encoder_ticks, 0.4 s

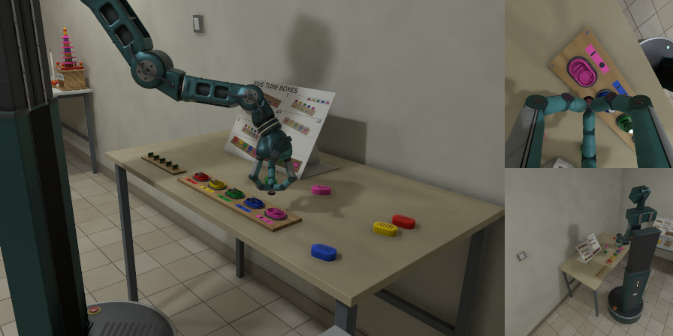R joints 6 25 57 -20 -48 -149, 562 -76 66, -3 0 -100, -88 47 3, 10, tips 0 -13 136, 11 7 136, -11 7 136. Torso joints 810. Base. Camera 552 -1157 495, -4 95 -32, 100 4 0
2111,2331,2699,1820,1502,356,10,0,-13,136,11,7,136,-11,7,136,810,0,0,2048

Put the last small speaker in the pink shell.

2155,2354,2606,1818,1600,356,0,0,-11,134,9,4,134,-9,4,134,810,0,0,2048
